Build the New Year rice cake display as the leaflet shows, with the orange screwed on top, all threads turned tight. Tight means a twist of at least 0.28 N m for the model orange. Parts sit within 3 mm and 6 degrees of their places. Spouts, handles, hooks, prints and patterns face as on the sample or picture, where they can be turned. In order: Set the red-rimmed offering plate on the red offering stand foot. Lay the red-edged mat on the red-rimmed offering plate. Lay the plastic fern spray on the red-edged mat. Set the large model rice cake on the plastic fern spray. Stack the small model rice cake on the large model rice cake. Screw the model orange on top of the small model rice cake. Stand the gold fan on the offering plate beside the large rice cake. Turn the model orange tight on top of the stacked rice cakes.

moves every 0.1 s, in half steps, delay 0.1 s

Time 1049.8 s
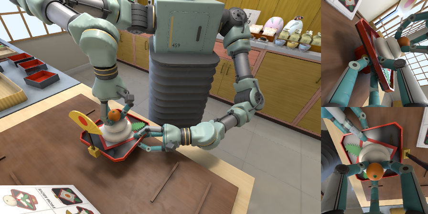C539 R466591344501600499405500469033t500477645i521513644m478514644e410511382 L485611338401512502488401501000t500511645i504496646m494495645e597597381

Ri466480477m534480478
R493538504501496502500t500529484i465479476m534479477
R493538504502488503500
R493538504502476503500t500530483i464478474m536478476
R494538506502466503500
R494538506502458503500t500531482i464477472m538479474
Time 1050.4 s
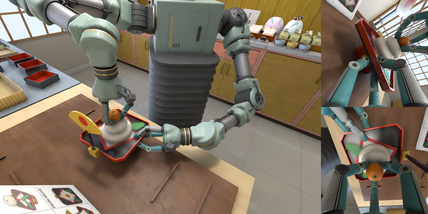C539 R466591344501600499407500462032t500478644i519514644m477512643e410512382 L485611338401512502488401501000t500511645i504495646m494495645e597597381

R494538506502454503500
R493538507502452503500
R493538507502450503500
R493538507503450501500
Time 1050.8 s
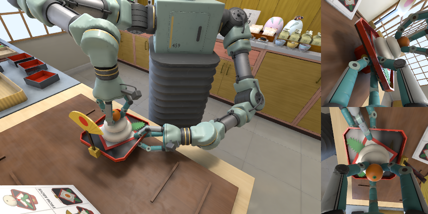C539 R466591343500600499419499442032t500478644i516517644m474509643e410513382 L485611339401512502488401501001t500511645i504495646m494495645e597597381

R491538508503450501500
R491538508503452501500
R491538508501456502500
R491538508500466500500
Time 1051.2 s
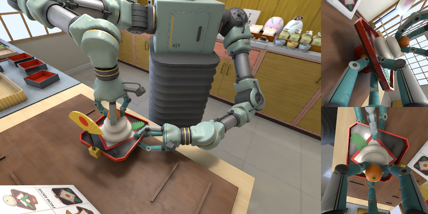C539 R467591343500600500435500424033t500478644i512519643m471506643e409514381 L485611339401512502488401501001t500511645i504495646m494495645e597597381

hold
hold
hold
hold
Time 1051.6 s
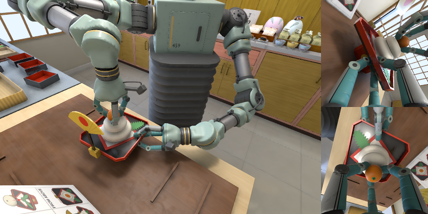C539 R467591343500600500443500418033t500478644i511519643m470506643e410515381 L484611339401512502488401501001t500511645i504495646m494495645e597597381

R489538509499482498500
R490538511499468498500
R490538511499450498500
R491538513499434498500
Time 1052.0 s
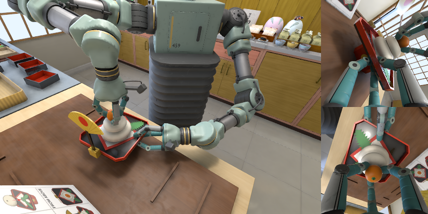C539 R467591344499600500451500413033t500479644i510519642m470505643e409515381 L484611339401512502488401501001t500511645i504495646m494495645e597597381

R490538514499418498500
R487538513497408499500
R485538514497408499500i478471476m549489474
R484538512497418499500
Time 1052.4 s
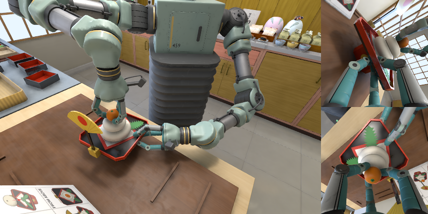C539 R467591344499600501490501401035t500480642i504522641m466500642e409517380 L484611339401512502488401501001t500511645i504496646m494495645e597597381

R485536510498430497500 Lt500473482
R484536505498442497500
R483536504498448497500t500526486i483467478
R483536504498450497500
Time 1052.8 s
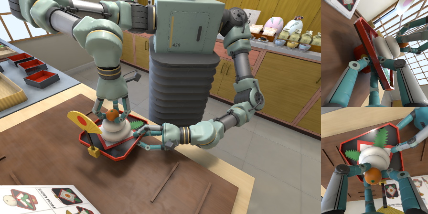C539 R467592346498600501526501403035t500482641i501524640m465497641e408520381 L484611339401512502488401501001t500511645i504496646m494495645e597597381

R485534503498452497500 L501500494502500499500
R485534503500448496500
R483534504500426496500
R483532504500400496500
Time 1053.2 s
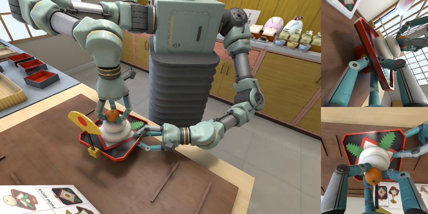C539 R466592346498600500550501413034t500483641i500526639m468494640e408521381 L484611339401512502488401501001t500511645i504495646m494495645e597597381

R482530505500378496500
R482528502500368496500
R483526499501364497500
R487524499501366497500
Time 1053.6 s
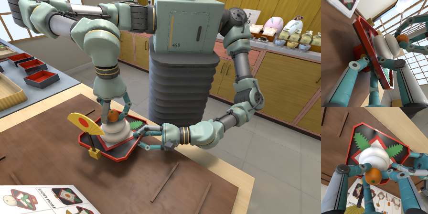C539 R465592346498600500591502458034t500483641i500525639m468493640e406525382 L484611340401512503488401500001t500511645i504495646m494495645e597597381

R491522501501390497500
R494522502502416496500
R498520504502438496500
R498520504504448495500
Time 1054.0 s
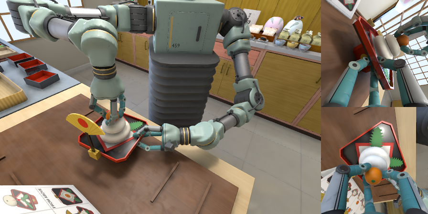C539 R463592345498600498599502514034t500483642i500525639m468493640e405528383 L484611339401512503488401500001t500511645i504495646m494495645e597597381

R499520506504452495500
R499518506505448497500
R500516504505426497500
R500514504506398498500
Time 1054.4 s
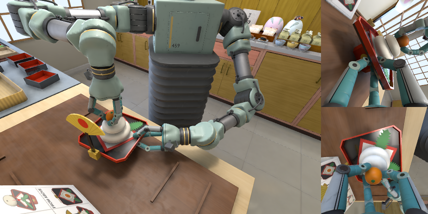C539 R463592345498600498592502539034t500483642i500525639m468493641e404530383 L484611339401512502488401500001t500511645i504495646m494495645e597597381

R501512502506378498500
R504510502506366498500
R505506504506364498500
R508504505506364498500
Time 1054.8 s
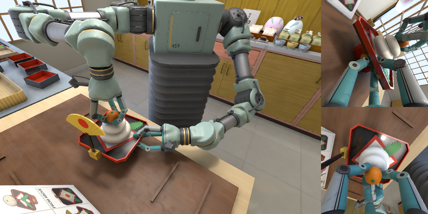C539 R462592343498600497551503586034t500482642i499525639m468493641e404533383 L484611339401512503488401500001t500511645i504495646m494495645e597597381

R508502505507364500500
R510502505506364501500
R512502507506362501500
R512502507506362501500
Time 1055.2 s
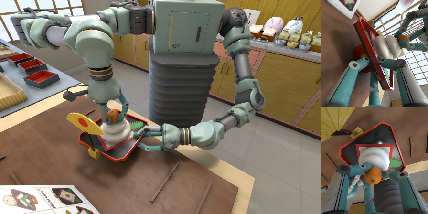C539 R462592342499600497482502598035t500482643i500525640m468493641e404536383 L484611339401512503488401500001t500511645i504495646m494495645e598597381

R512502507506362501500
R512502507504364502500
R512502507504364502500
R510502508503368505500
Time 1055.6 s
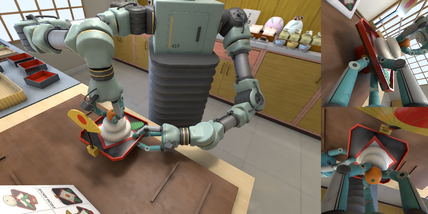C539 R464592342501600498420502561034t500482643i500525640m468493641e405541382 L484611339401512503488401500001t500511645i504495646m494495645e597597381

R507502507503384505500
R505504508503408505500
R503504508502440503500
hold
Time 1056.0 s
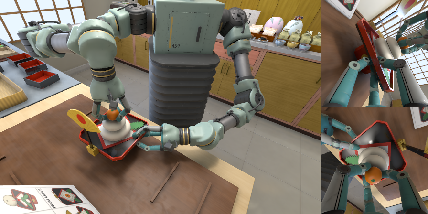C539 R465591342501600499400501505034t500482643i500525640m468493641e406545381 L483611339401512503488401500001t500511645i504495646m494495645e597597381

hold
hold
hold
R500502507t500520489i485474483m540495481
R498500508t500507497i494492496m513497497
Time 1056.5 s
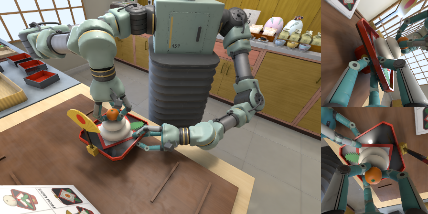C539 R465591342502600499400502497034t500482643i500525640m468493641e406546381 L483611339401512503488401500001t500511645i504495646m494495645e597597381

R499498510t500499500i501500500m500500501
R499496510t500498500i502501500m499501500
R501496509t500497500i503501500m498502500
R502494511t500497500i503502500m497502500
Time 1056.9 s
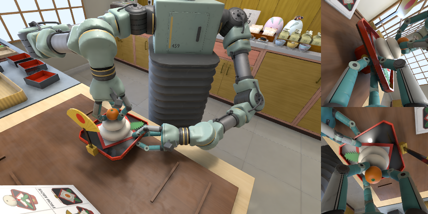C539 R465591343501600500400501496039t500479644i502527641m466494642e406545380 L483611339401512503488401500000t500511645i504495646m494495645e597597381

Rt500485502i521505503m493514503
R504492509t500480502i527502504m495520504
R503490508t500481502i524497504m497516503
R503486505t500493501m502512502
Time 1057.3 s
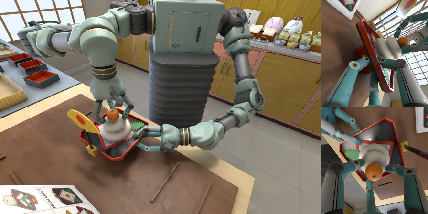C539 R465591344500600500400500496061t500462646i523529644m461509645e406545380 L484611338401512503488401500000t500511645i504495646m494495645e597597381

R502486503i508494501m503508501
R502486503t500503500i505495501m503506501
hold
Rt500501500m501502500
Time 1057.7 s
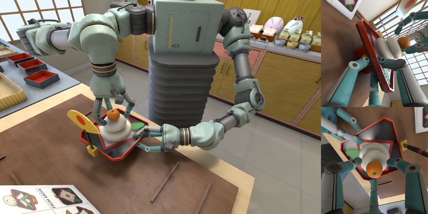C539 R465589344500600500400500495066t500459646i534522646m464519646e406544380 L484611338401512503488401500000t500511645i504495646m494495645e597597381

Ri501499500
hold
hold
R503496501500522500500t500504500i496497500m504498500
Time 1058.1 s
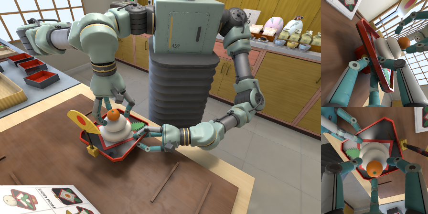C539 R465589344500600500400500495066t500459646i535521646m465520646e406543380 L484611338401512503488401500000t500511645i504495646m494495645e597597381

R503496501500546500500
R501496502500580500500t500504500m504498500
R502498503500606500500t500501500i499500500m501499500
R502498503500624500500t500508498i489494497m511494497
